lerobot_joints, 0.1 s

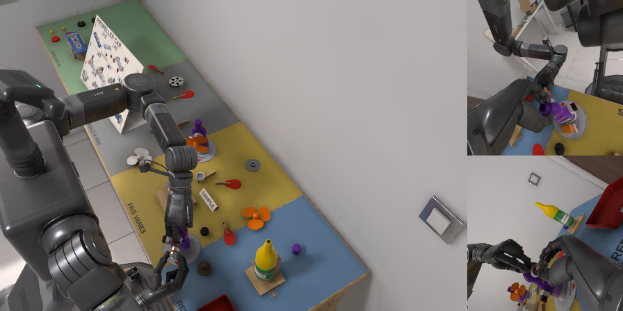R joints 23 56 -117 119 81 99 37, 213 -167 101, 63 74 24, 76 -65 1, 17, tips 14 31 125, 23 62 125, 6 63 125, -10 43 56, -22 42 51. L joints 80 12 -91 106 100 -59 -38, 257 -108 133, 0 -1 -100, 59 81 -1, 21, tips 15 -28 124, 24 -64 124, 7 -65 124, -10 -41 57, -22 -41 52. Torso joints 317. Base. Camera 97 -693 1168, 33 55 -77, 86 -51 0
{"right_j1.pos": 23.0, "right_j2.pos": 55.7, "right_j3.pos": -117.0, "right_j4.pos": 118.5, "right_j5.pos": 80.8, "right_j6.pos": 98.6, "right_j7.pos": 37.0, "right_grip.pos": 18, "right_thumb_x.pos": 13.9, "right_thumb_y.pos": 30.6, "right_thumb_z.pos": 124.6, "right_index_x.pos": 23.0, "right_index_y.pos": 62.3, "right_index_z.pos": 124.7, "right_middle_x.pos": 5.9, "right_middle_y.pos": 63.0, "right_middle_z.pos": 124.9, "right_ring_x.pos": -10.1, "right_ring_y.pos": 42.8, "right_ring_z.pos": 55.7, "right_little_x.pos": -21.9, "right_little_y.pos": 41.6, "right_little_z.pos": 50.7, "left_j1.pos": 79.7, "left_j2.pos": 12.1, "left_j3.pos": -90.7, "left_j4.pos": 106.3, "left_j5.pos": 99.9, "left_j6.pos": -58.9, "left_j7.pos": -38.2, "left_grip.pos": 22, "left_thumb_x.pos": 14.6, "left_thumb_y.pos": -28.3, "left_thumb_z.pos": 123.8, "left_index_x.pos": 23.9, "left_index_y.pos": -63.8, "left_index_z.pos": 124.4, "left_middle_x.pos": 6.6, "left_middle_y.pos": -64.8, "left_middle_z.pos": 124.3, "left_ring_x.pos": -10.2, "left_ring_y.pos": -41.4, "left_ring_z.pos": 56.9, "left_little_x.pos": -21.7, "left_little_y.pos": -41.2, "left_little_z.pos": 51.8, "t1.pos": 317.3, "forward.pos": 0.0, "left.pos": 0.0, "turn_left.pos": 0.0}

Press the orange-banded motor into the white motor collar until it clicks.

{"right_j1.pos": 23.1, "right_j2.pos": 55.8, "right_j3.pos": -117.0, "right_j4.pos": 118.7, "right_j5.pos": 80.8, "right_j6.pos": 98.6, "right_j7.pos": 37.0, "right_grip.pos": 2, "right_thumb_x.pos": 16.9, "right_thumb_y.pos": 47.6, "right_thumb_z.pos": 119.6, "right_index_x.pos": 22.1, "right_index_y.pos": 54.1, "right_index_z.pos": 122.2, "right_middle_x.pos": 5.6, "right_middle_y.pos": 55.1, "right_middle_z.pos": 121.3, "right_ring_x.pos": -10.2, "right_ring_y.pos": 43.0, "right_ring_z.pos": 55.5, "right_little_x.pos": -21.4, "right_little_y.pos": 41.7, "right_little_z.pos": 50.7, "left_j1.pos": 79.0, "left_j2.pos": 12.0, "left_j3.pos": -91.5, "left_j4.pos": 105.7, "left_j5.pos": 99.4, "left_j6.pos": -58.7, "left_j7.pos": -38.8, "left_grip.pos": 7, "left_thumb_x.pos": 18.7, "left_thumb_y.pos": -61.2, "left_thumb_z.pos": 110.8, "left_index_x.pos": 21.2, "left_index_y.pos": -49.8, "left_index_z.pos": 120.3, "left_middle_x.pos": 5.7, "left_middle_y.pos": -49.8, "left_middle_z.pos": 118.3, "left_ring_x.pos": -10.5, "left_ring_y.pos": -41.7, "left_ring_z.pos": 56.6, "left_little_x.pos": -21.5, "left_little_y.pos": -41.7, "left_little_z.pos": 51.2, "t1.pos": 316.7, "forward.pos": 0.1, "left.pos": -0.1, "turn_left.pos": 0.0}
